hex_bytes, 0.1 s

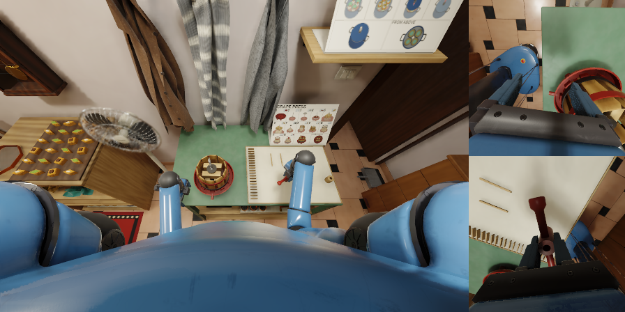R 297 806 320, -1 100 3, 55 3 -84, 28. L -259 815 222, 0 100 1, 17 -1 99, 94. Base. Head 0 61. Camera 990, 0 87 49, 100 0 0

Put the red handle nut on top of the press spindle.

71D7077978167FF73AD39800800800800800800000800800800800800
